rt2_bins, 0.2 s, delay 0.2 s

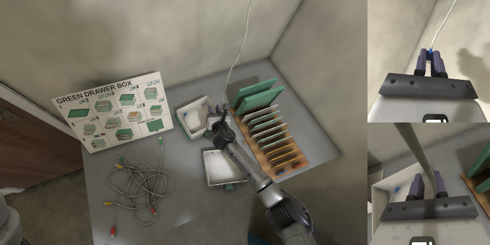R 623 -7 100, 87 38 -32, 40 -92 0, 25. L 617 -13 852, 56 -33 -76, 20 94 -27, 14. Base. Head 17 66. Camera 217 18 802, 39 12 -91, 29 -96 0

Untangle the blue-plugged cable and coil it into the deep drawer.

0 112 120 132 128 128 128 55 128 128 128 128 128 128 255 128 128 128 128 128
